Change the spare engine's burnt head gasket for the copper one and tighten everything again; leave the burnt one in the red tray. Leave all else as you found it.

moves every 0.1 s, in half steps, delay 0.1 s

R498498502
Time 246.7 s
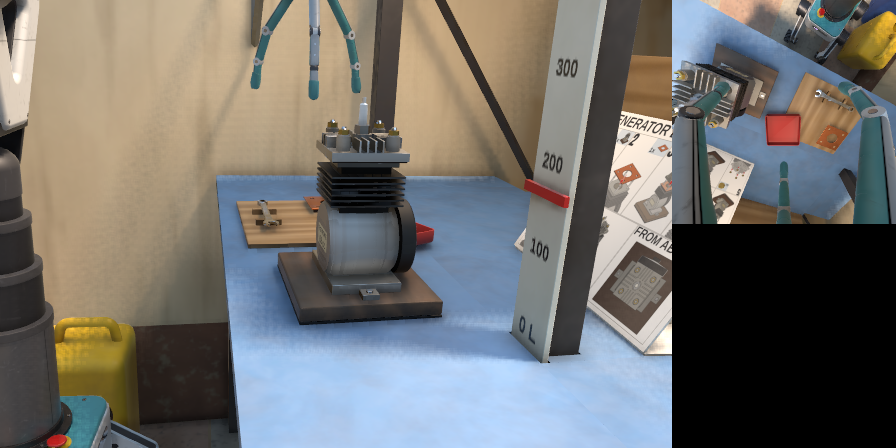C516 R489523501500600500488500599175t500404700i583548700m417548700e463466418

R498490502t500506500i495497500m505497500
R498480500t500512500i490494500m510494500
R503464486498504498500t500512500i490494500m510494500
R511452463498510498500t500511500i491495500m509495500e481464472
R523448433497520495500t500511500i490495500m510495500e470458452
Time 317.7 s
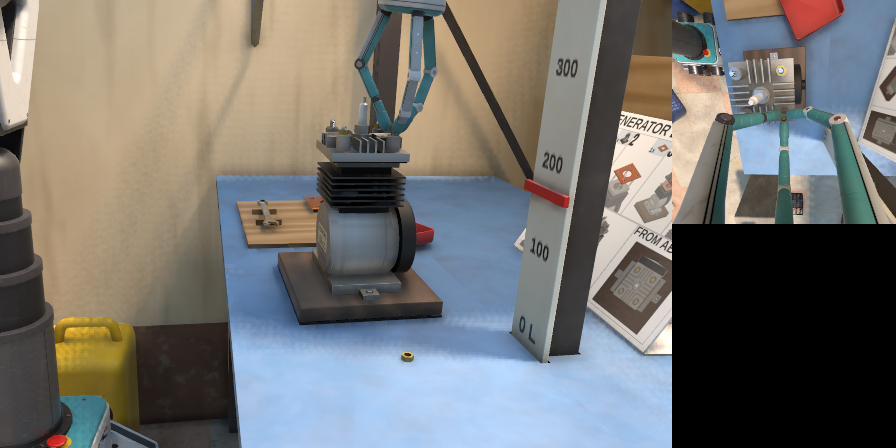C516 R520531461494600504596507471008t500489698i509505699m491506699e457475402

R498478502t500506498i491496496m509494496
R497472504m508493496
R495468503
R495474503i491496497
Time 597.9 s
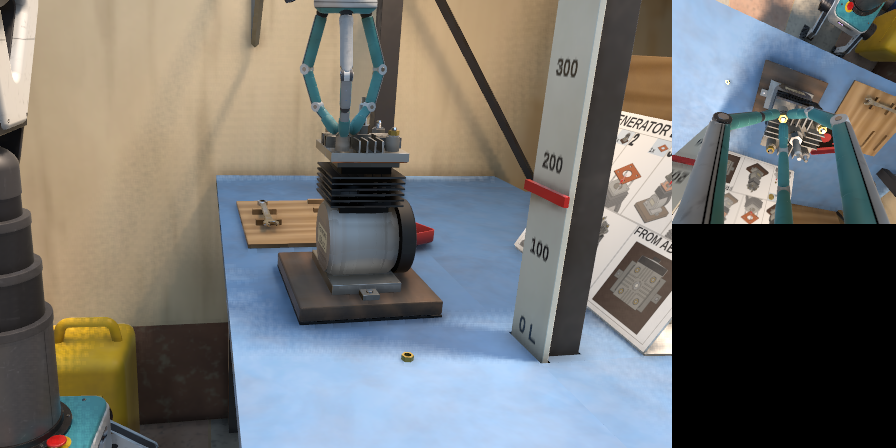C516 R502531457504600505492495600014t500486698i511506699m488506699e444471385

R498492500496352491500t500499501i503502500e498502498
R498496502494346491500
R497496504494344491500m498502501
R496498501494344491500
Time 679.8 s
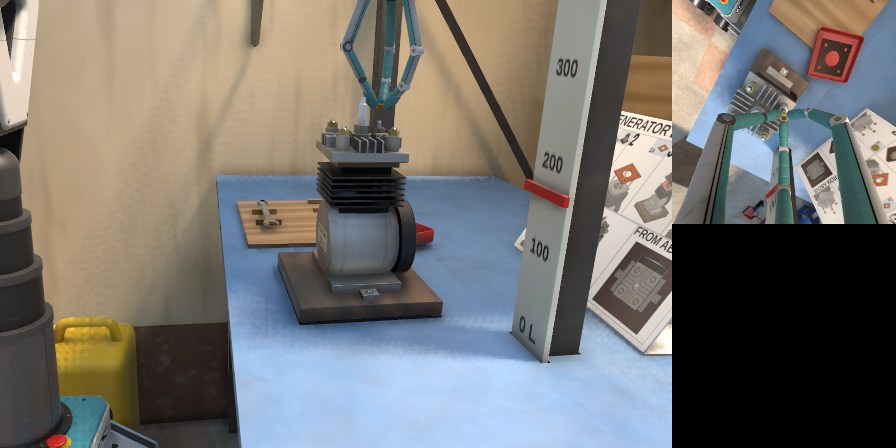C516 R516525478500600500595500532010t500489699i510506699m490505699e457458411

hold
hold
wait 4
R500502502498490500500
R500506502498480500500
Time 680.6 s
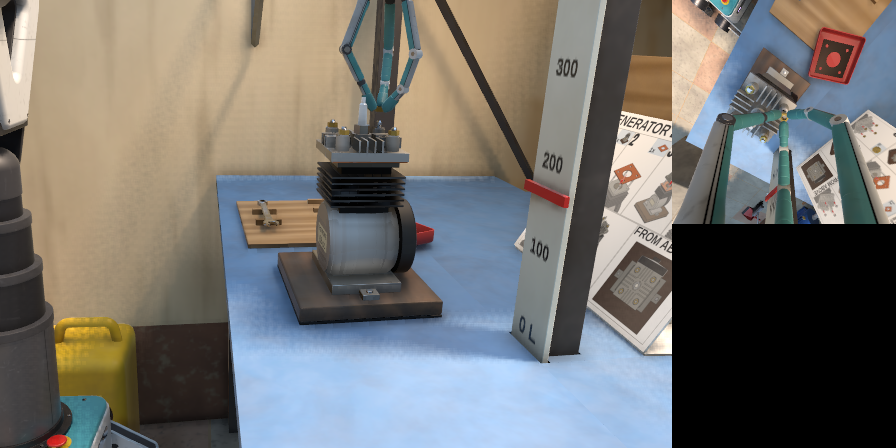C516 R516525478500600500595500532010t500489699i510506699m490505699e457458411

R500510502500472500500
R498512502500470498500
R498510502500478498500
R498508502e499502496
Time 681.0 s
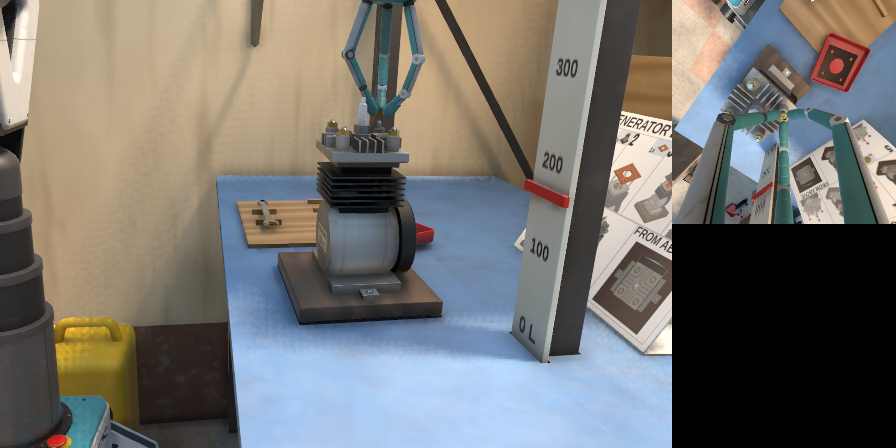C516 R516527478500600500589500545010t500489699i510506699m490505699e458459411

hold
hold
hold
Rt500502499i499498500m504499499
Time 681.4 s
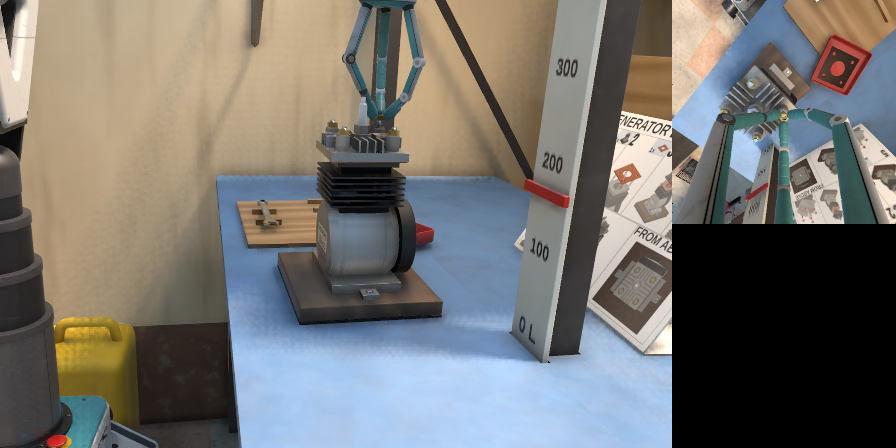C516 R516528478501600500588500548010t500489699i510506699m490505699e458459410

hold
hold
Ri497499499m502498499
hold
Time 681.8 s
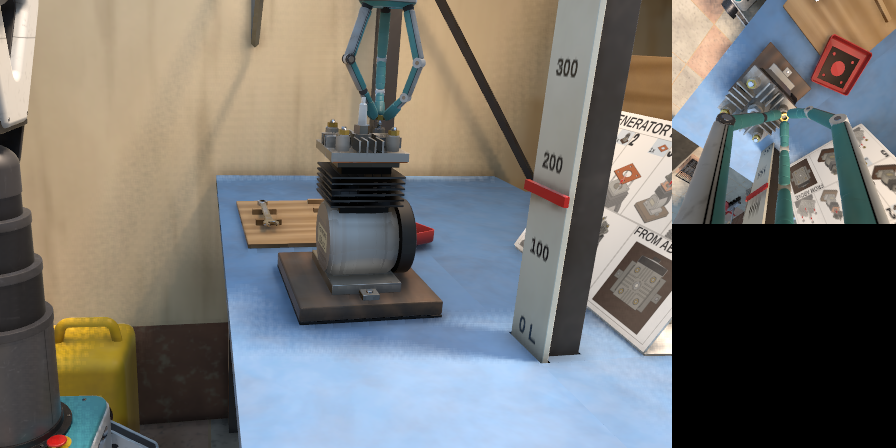C516 R516528478500600500588500548010t500489699i511506700m491506699e458459410

hold
R496498501
R496498499
hold
hold
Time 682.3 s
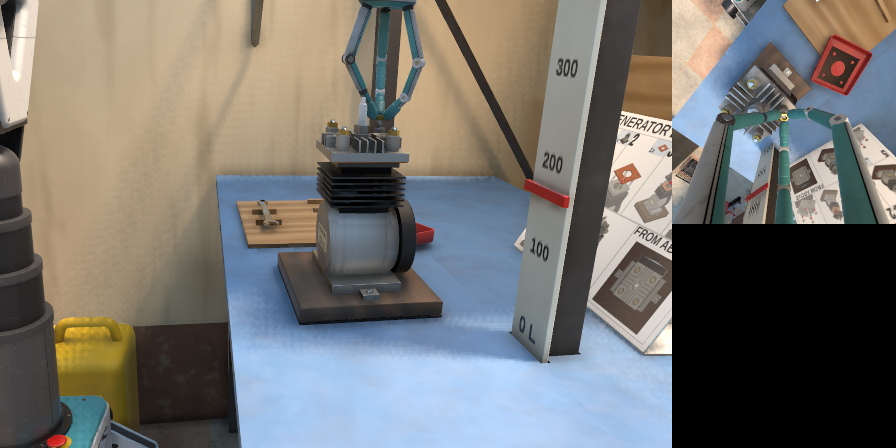C516 R516528478500600500588500548010t500489699i511506699m490506699e458459410

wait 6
R497500504
hold
R497502504
R498502502
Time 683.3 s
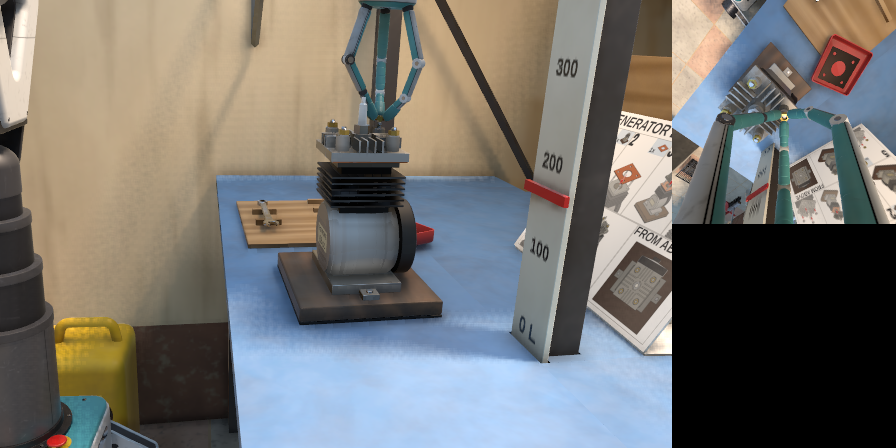C516 R516528478500600500588500548010t500489699i511506699m490506699e458459410

hold
R498502502
hold
hold
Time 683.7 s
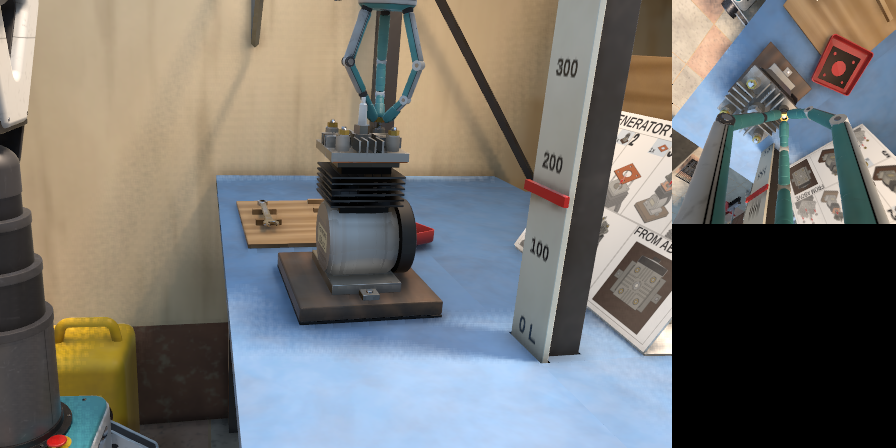C516 R516529478500600500588500548010t500489699i511506699m490506699e458459410

hold
hold
Ri496499499
hold
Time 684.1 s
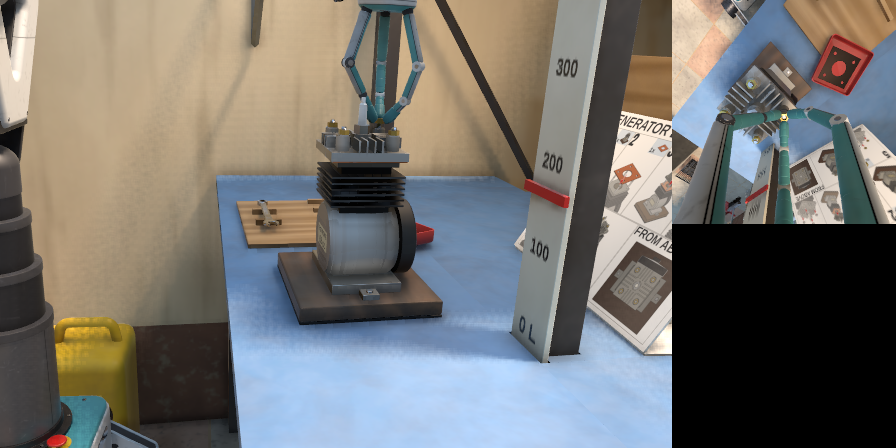C516 R516529478500600500588500548010t500489699i510506699m490506699e458459410

hold
Rt500501500i499499500m501499500
Rt500499500i501500500m501500500
Ri501500500m499501500
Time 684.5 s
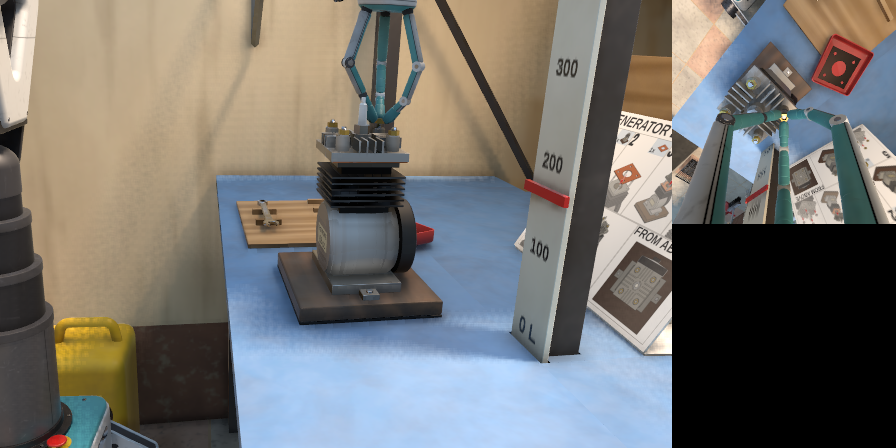C516 R516529478500600500588500548010t500489699i510506699m490506699e458459410

Rt500498500i502501500m499501500
Rt500498500i502501500m498501500
Rt500498500i502501500m497501500
Rt500498500i502501500m498501500
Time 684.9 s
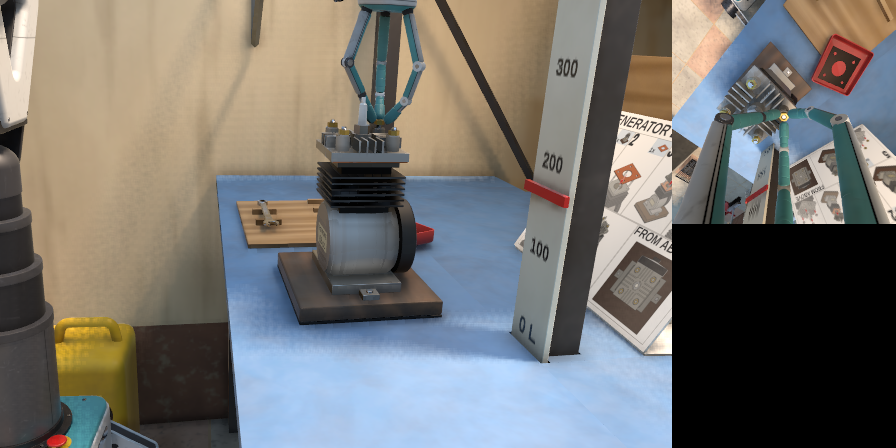C516 R516529478500600500588500548015t500486699i512507700m488507700e458459410

hold
R498500502498500502500
R497502504495500503500
R497504506491500504500
R497506506491500506500
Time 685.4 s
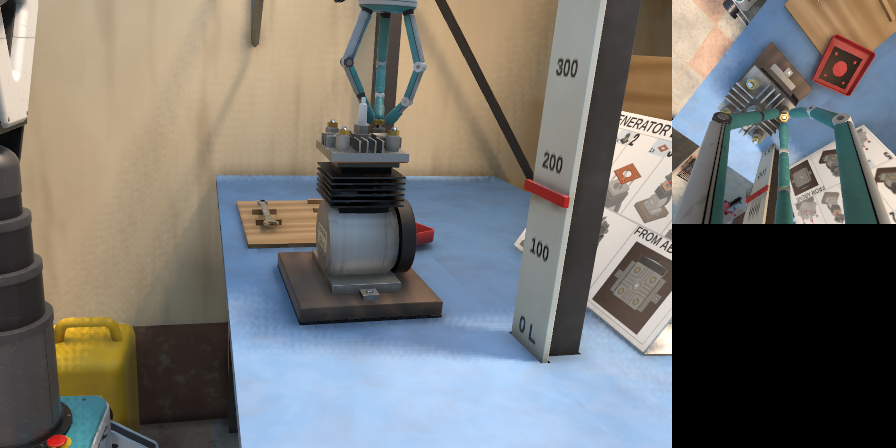C516 R516530478499600499588501548018t500485699i514508700m487507700e458459411

R497504504491500504500t500504500i495497500m505497500
R497502504
R498500502496500501500t500504500
Rt500501499i498498498m504498498
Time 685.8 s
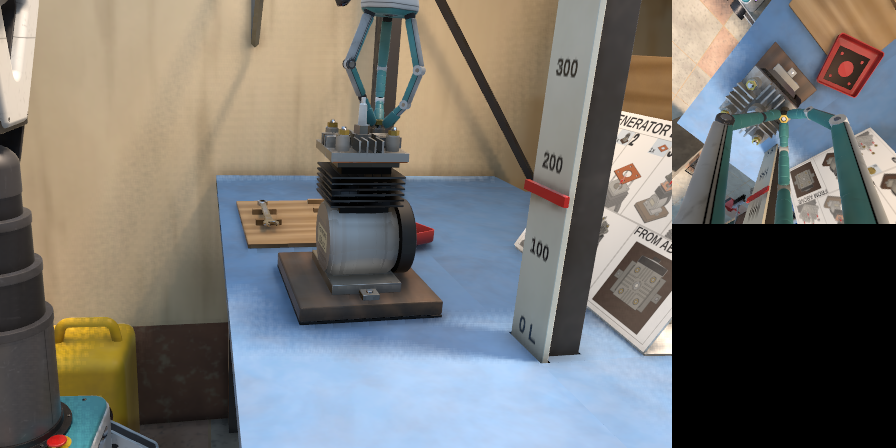C516 R516531478497600494588505548011t500488699i510506700m489506700e459459414

Rt500505498i492495496m509495496
Rt500507497i489494495m512493495
R498498502500526498500
R498498502499572496500i490495497m510494496
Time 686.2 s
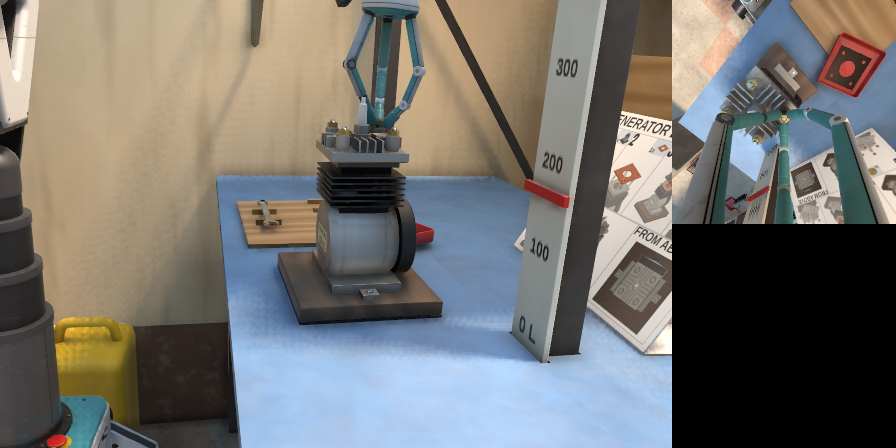C516 R516531478497600494588506548009t500489698i509505699m490506699e460459415

R498498502497614493500
R498498502496640491500m510493496e498490502
R498498502494650491500i489495496m511493495
R496498501494654491500t500507498i488494495m512492495
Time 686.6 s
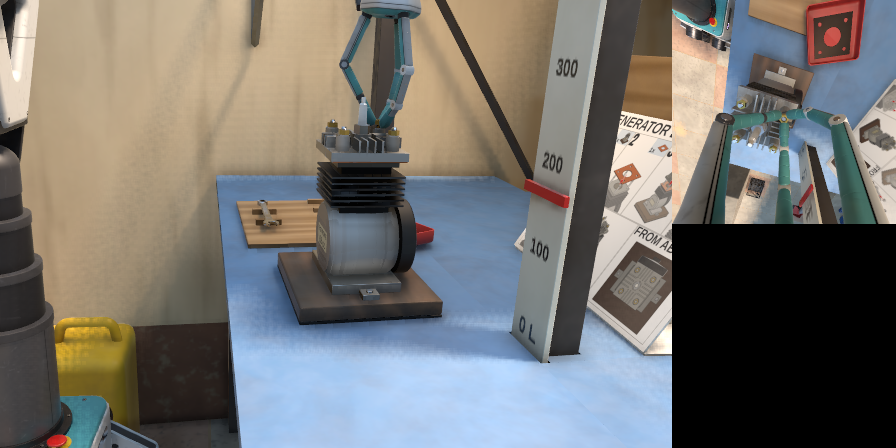C516 R516531478496600494598502478009t500489698i509505699m491506699e459458415

R496498501494656491500t500509497i486493494m514491494e497484506
R496498501494656489500i485493494m514490494
R496496501494656489500
R498498502496656489500
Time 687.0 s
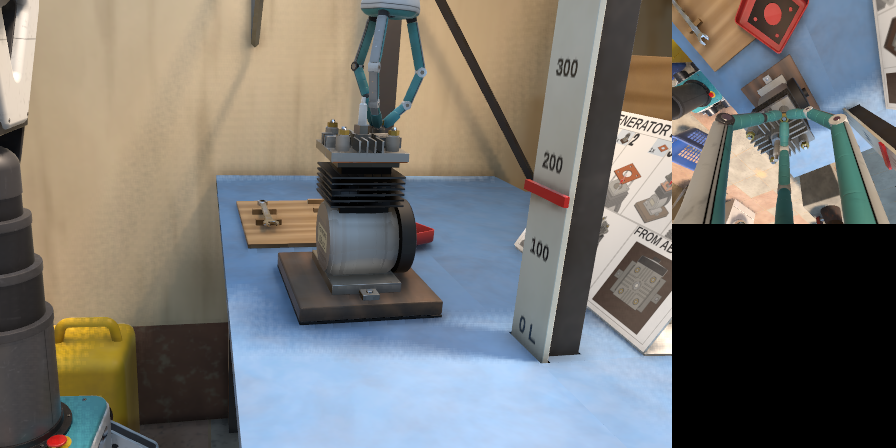C516 R516531478496600493556497417008t500490698i510505699m491506699e459455416

R498498502496656489500e497486504
R496498501496656491500
R496498501494654491500
R497498504494654491500e496482509
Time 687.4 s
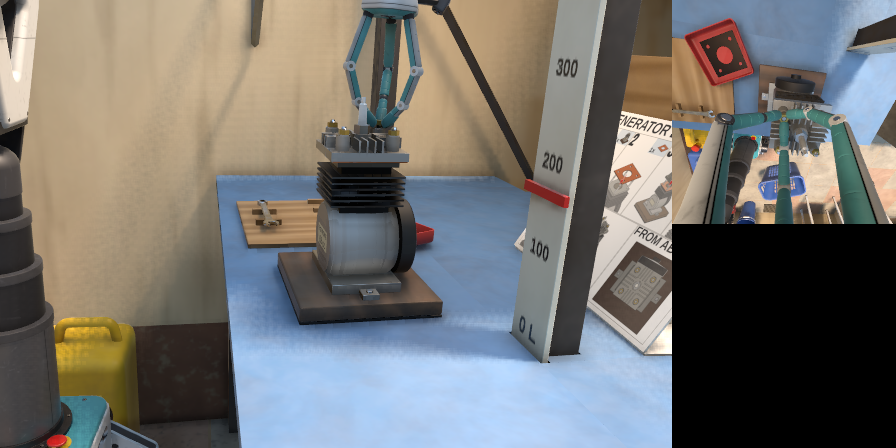C516 R516531478497600494472493404008t500490698i510505699m491505699e458453416

R498498502494656491500
R498496502494656489500
R496498501494656489500
R496498501494656489500i484495494e497484508
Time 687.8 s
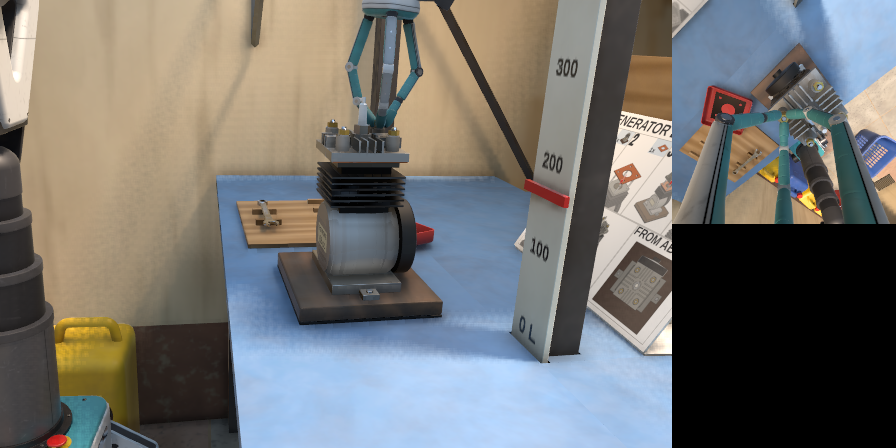C516 R516531478497600494409494460008t500489698i509505699m491505699e457450417

R498498502496656491500
R498498502496656491500e499494504
R498498502496654491500
R498498502494654491500
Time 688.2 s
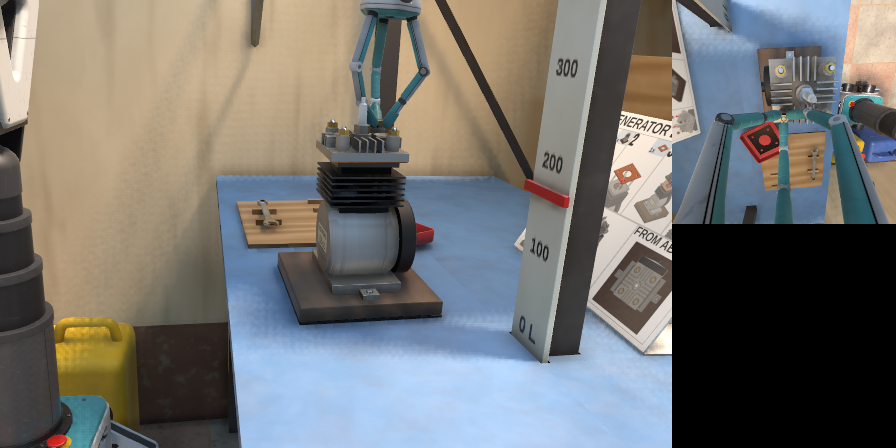C516 R516531478496600494410499545008t500489698i509505699m491505699e457447418

R498498502494654491500e502508498
R495498503494656491500
R498498502496630491500t500505498i493497497m507496497
R498496502497584495500t500501500i501500500m500501500
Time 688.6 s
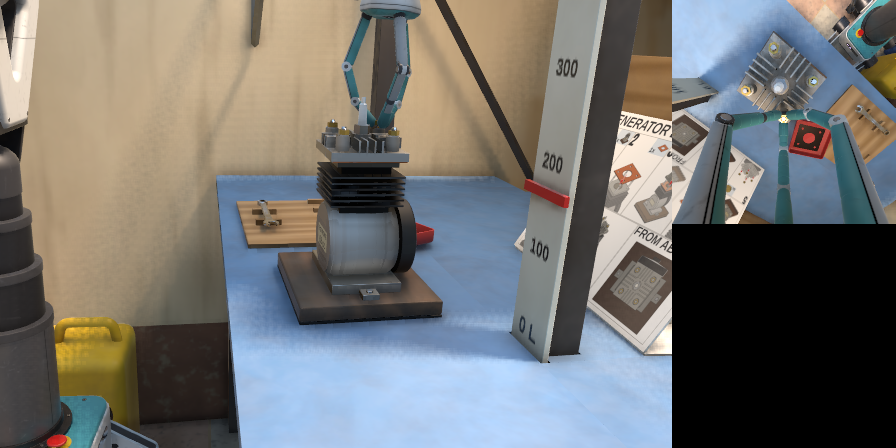C516 R516531478496600494476505597008t500489698i508505699m491505699e456446419

Rt500499500m500501500
Rt500498500i501501500m499500500
Rt500498500i501501500m498500500
Ri501501500
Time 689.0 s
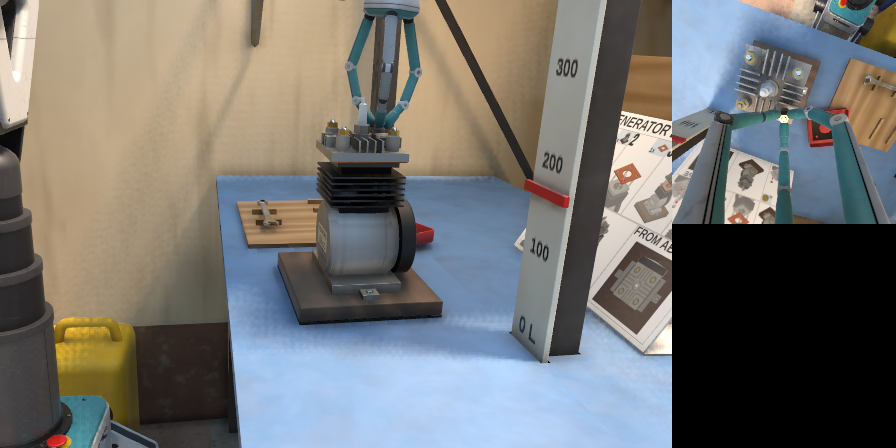C516 R516531478496600494501506600012t500487698i511506699m489506699e456446419

R496496501500474500500
R498492502502428502500i502501500m498501500
R498490502505384507500t500499501i502501500
R498492502504360509500t500498501m499501500
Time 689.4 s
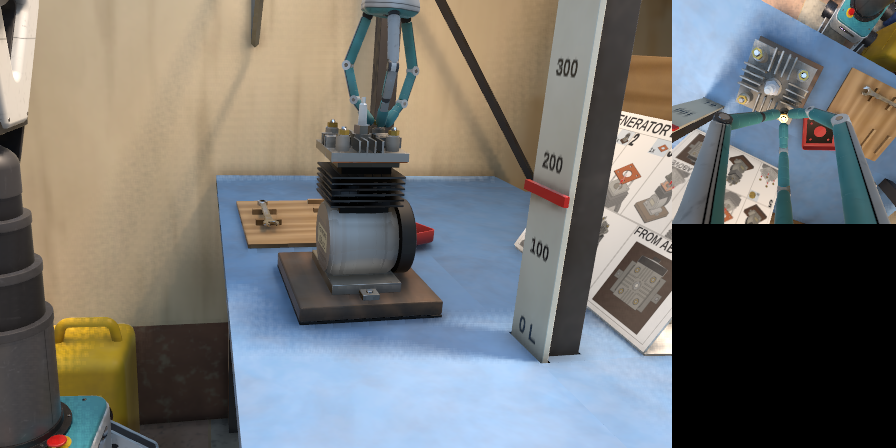C516 R516531478497600494480505598015t500486699i512507699m487507699e456446419

R498494502504350509500
R498496502504346509500m500501500e505520493
R495498503504344509500
R497498504504344509500
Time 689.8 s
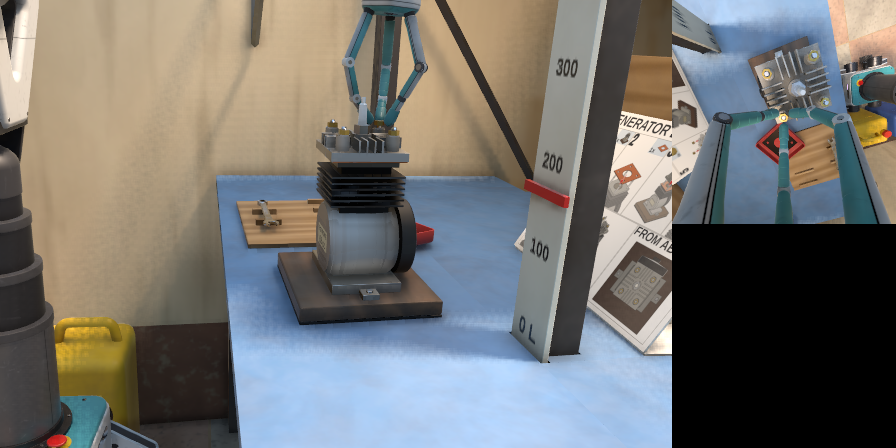C516 R516530478497600494414500551018t500485699i513508699m486508699e457450417

R497498504504344509500
R498498502504346509500
R498496500504346509500i502500501e505520495
R496498499504346509500
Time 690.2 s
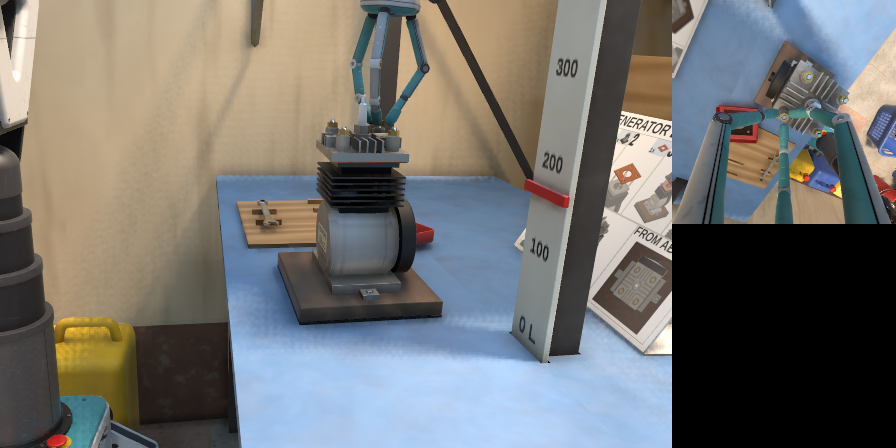C516 R516530478497600494410494457018t500485699i513508699m486508700e458454416

R498496502506344511500
R498498502506344511500e505518497
R498498502506344509500
R498498502504344509500
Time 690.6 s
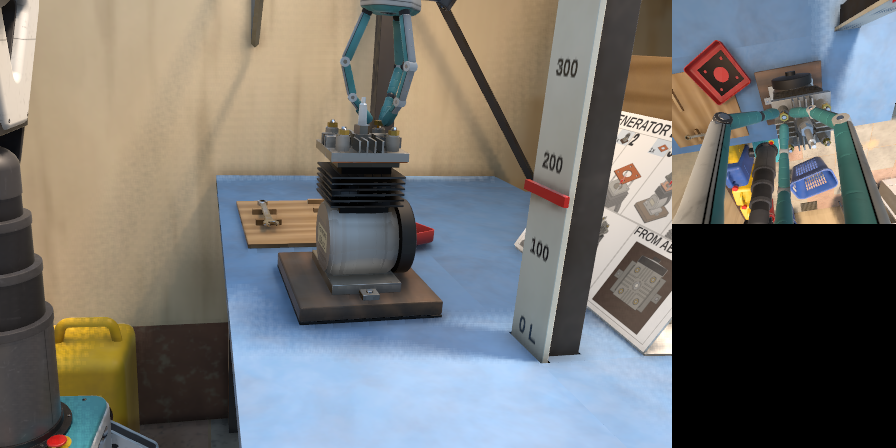C516 R516530478496600494465493407019t500485699i514508700m486508700e459456416

R497498504504344509500
R497496504504344509500e504516499
R497498504504346509500
R496498501506346509500
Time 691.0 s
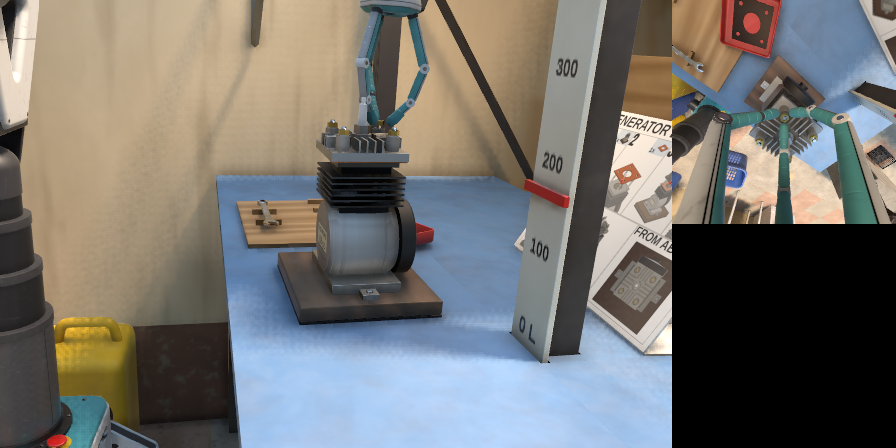C516 R516530478497600494549496413018t500485699i514508700m487507699e460458415

R498498502506346509500e503514496
R498498502504344509500
R498500502504344509500t500505500i495497500m504498500
R496504501504344509500
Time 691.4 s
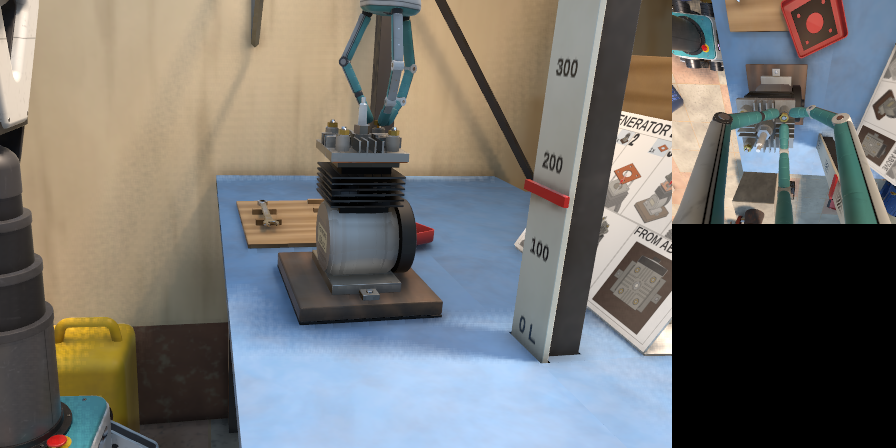C516 R516530478497600494598502481018t500485699i514508700m487508699e460460415

R498506500504370509500t500505500i495497499m504497500
R498504502503416507500t500502499i496498498m503498499
Rt500507497i491495496m509495496
Rt500510496i487493494m513493494
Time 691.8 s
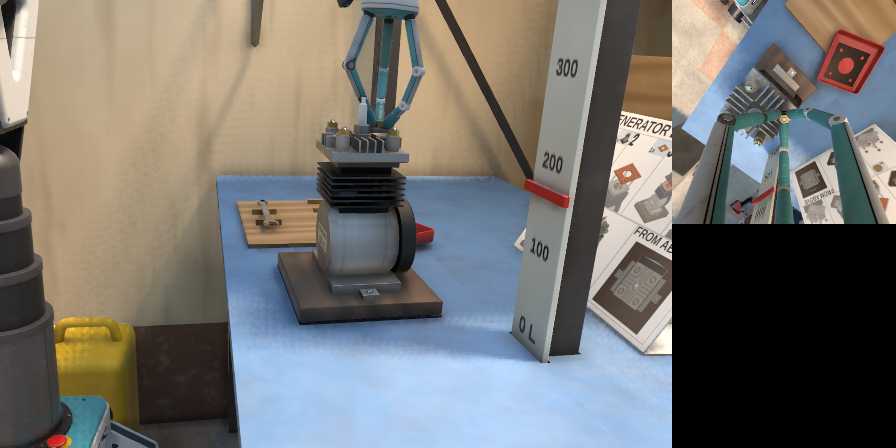C516 R516531478496600494589506546010t500489699i510505699m489506700e460463414

Rt500508497i490494496m510495496
hold
R498496502498508498500
R498496502497548495500e498494500
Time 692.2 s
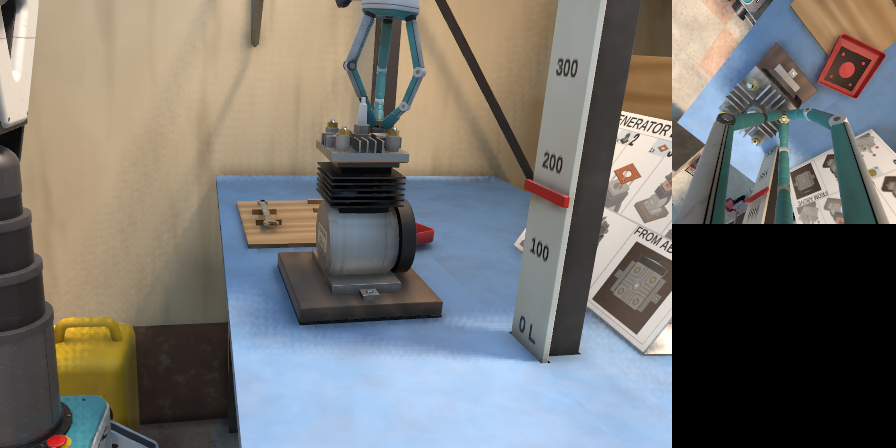C516 R516531478496600494587506548009t500490699i509505699m490506699e461463414

R498498502495596493500
R498498502496632491500
R498498502496648491500e499490504
R498498502496652491500t500508497i489494496m511493496
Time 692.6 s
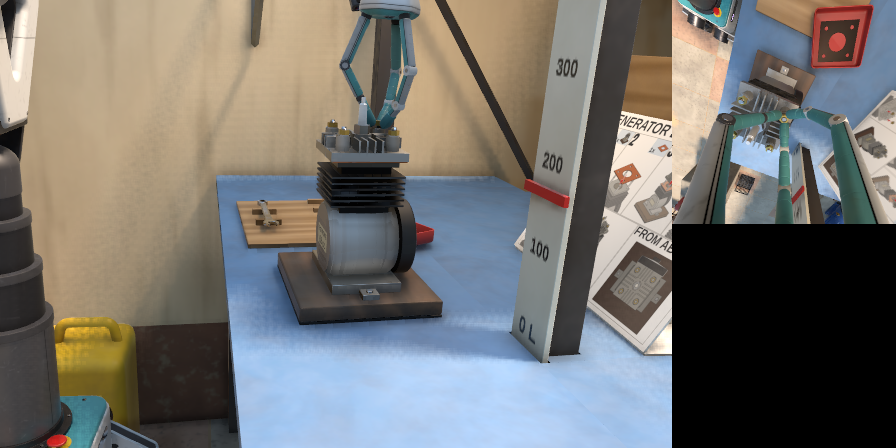C516 R516531478497600494600503499009t500490699i509505699m490506699e460462415

R498498502496654491500t500509497i487494495m512492495
R498498502494656489500t500510496i485493494m513491494
R496498501494656489500e496488499
R496498501494656491500
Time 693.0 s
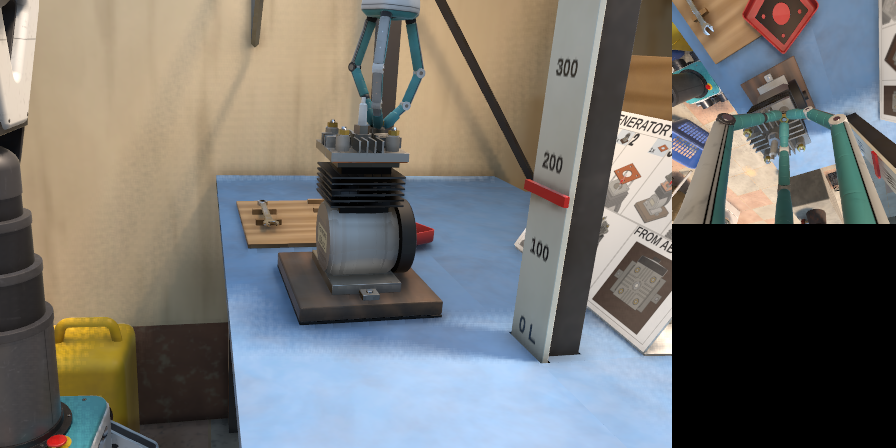C516 R516531478497600494564498423008t500490698i509505699m490506699e460460415

R496496501496656491500
R496498501496656491500e496484501
R496496501494656489500
R496498501494654491500
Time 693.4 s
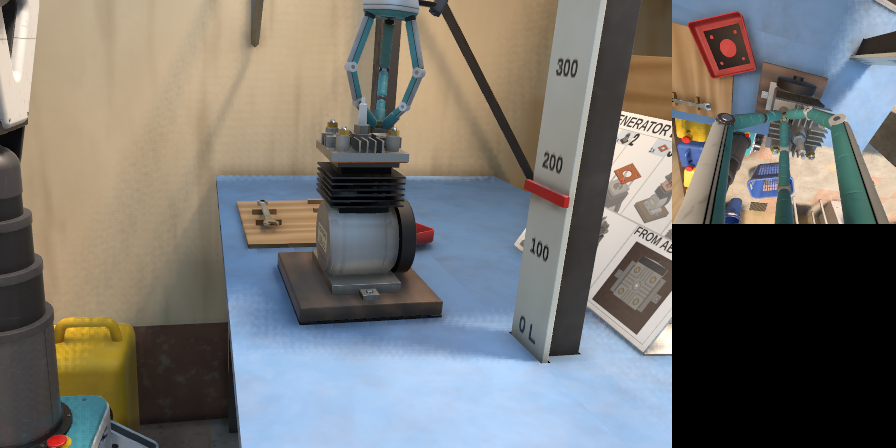C516 R516531478496600494482494402008t500490698i509505699m491506699e459457415

R496498501494654491500
R496498501496656491500
R496496501494656491500
R496496501494656491500e497486506
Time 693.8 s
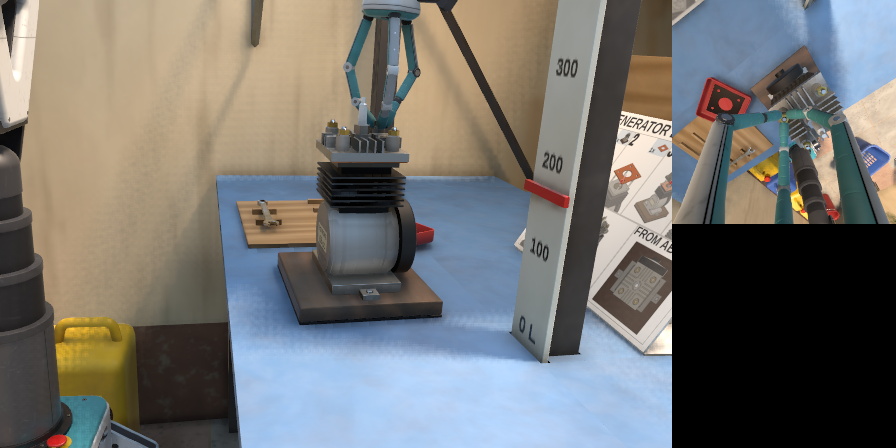C516 R516531478496600494413494450008t500490698i510504699m491505698e459455416

R495496503494656491500
R495496503494656489500
R495498503494654489500e495480507
R496498501496654491500
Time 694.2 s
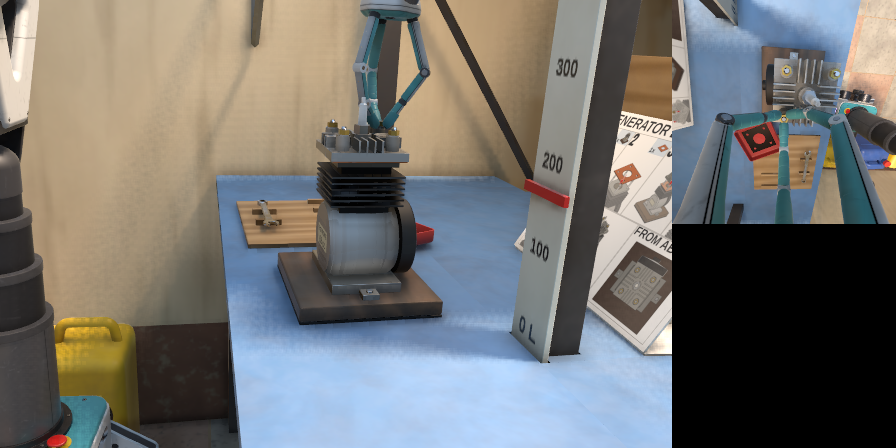C516 R516532478497600494406499535008t500489698i509504699m491505698e458452416

R498496502496654491500
R498496502496656491500
R497496504494648491500t500508498i490495496m510494496
R497498504495608493500t500503499i497498499m503498499e497486508
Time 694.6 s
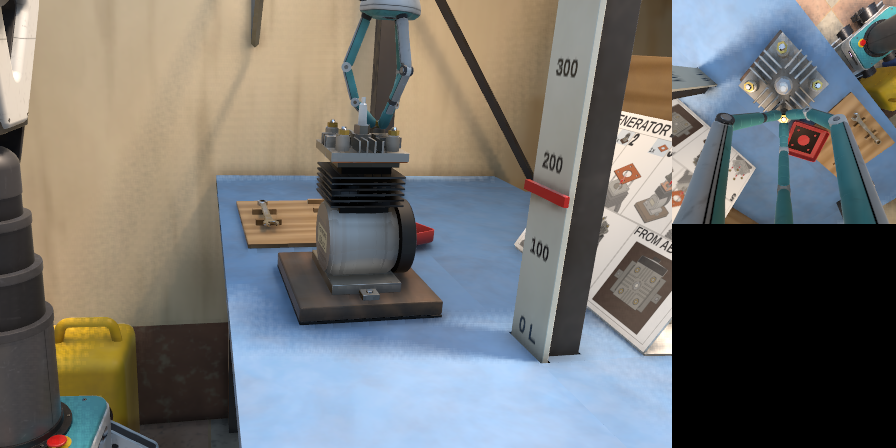C516 R516532478496600494465504594008t500489698i509504699m490505698e457449418

Rt500499500i501500500m499500500
R498498502500524498500t500499500i501501500
Rt500498500i501501500m499501500
R498498502500502500500
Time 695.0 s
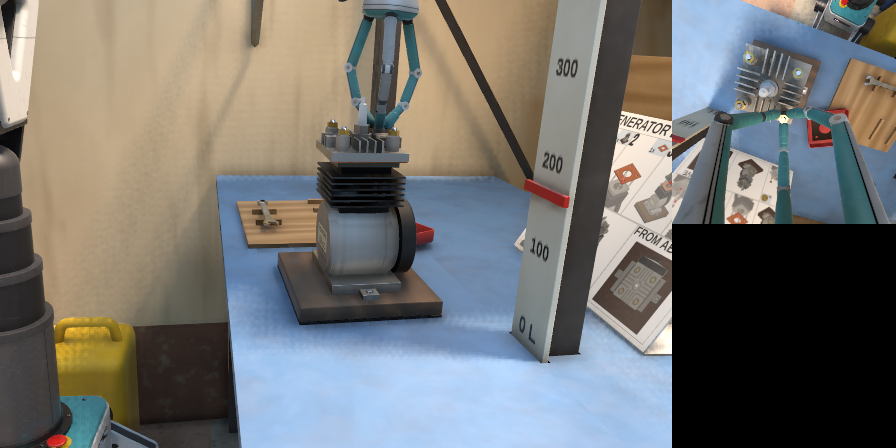C516 R516532478497600494501506600012t500487699i511505699m489506699e457446419

R496496501500492500500
R498492502502452502500
R498490502503406507500t500501500
R498490502504370509500i502502500m499500500
